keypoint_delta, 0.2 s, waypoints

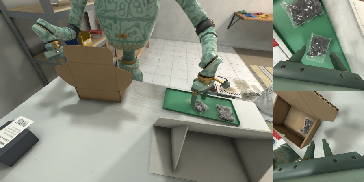R -361 366 573, 31 93 -21, -79 13 -60, 26. L 329 460 449, 6 99 -11, -84 -1 -54, 81. Base. Camera 1297, 1 66 75, 100 -1 0

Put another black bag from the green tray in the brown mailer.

R501501501499499499499499499 L499515497501503507501499507 B499500500
